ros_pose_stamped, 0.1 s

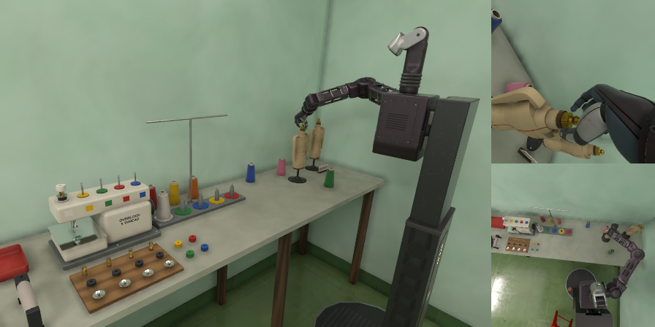R 622 -271 318, -2 -52 -85, 100 -8 2, 20, tips 12 19 105, 13 65 105, 6 38 53, -9 36 47, -18 35 43. Base. Camera -257 1207 625, 63 -72 -30, -74 -67 5
pose: {position: {x: 0.6222, y: -0.2706, z: 0.3182}, orientation: {x: 0.708, y: 0.652, z: -0.191, w: 0.193}}
gripper: {position: 0.0195}
thumb: {thumb_x: 0.0122, thumb_y: 0.0190, thumb_z: 0.1046}
index: {index_x: 0.0132, index_y: 0.0645, index_z: 0.1048}
middle: {middle_x: 0.0056, middle_y: 0.0378, middle_z: 0.0533}
ring: {ring_x: -0.0086, ring_y: 0.0358, ring_z: 0.0474}
little: {little_x: -0.0184, little_y: 0.0349, little_z: 0.0429}
base: {forward: 0.0000, left: 0.0000, turn_left: 0.000}

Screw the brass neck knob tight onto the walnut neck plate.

pose: {position: {x: 0.6203, y: -0.2712, z: 0.3183}, orientation: {x: 0.601, y: 0.728, z: -0.202, w: 0.260}}
gripper: {position: 0.0241}
thumb: {thumb_x: 0.0122, thumb_y: 0.0140, thumb_z: 0.1045}
index: {index_x: 0.0132, index_y: 0.0641, index_z: 0.1055}
middle: {middle_x: 0.0056, middle_y: 0.0368, middle_z: 0.0602}
ring: {ring_x: -0.0086, ring_y: 0.0338, ring_z: 0.0534}
little: {little_x: -0.0183, little_y: 0.0332, little_z: 0.0467}
base: {forward: 0.0000, left: -0.0002, turn_left: -0.001}
